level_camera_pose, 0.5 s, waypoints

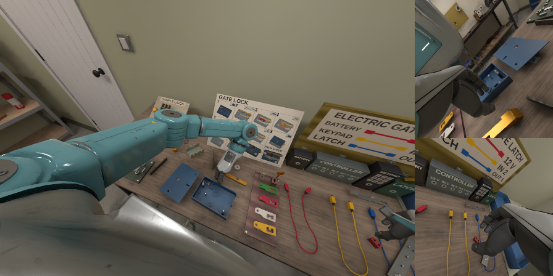R 509 469 68, 0 100 -1, 88 0 48, 38, tips 15 20 125, 21 74 125, 4 73 125. L 65 556 280, -4 100 -7, 56 8 83, 30, tips 15 -24 124, 21 -69 125, 4 -69 125. Base. Camera 620, 0 75 67, 100 0 0
R627617267500600499588500548038t500500500i500500500m500500500 L516639320496600493556508583030t500500500i500500500m500500500 B500500500

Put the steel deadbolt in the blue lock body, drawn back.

R638626281500600505598499520038t500500499 L517642330525596484551501586030
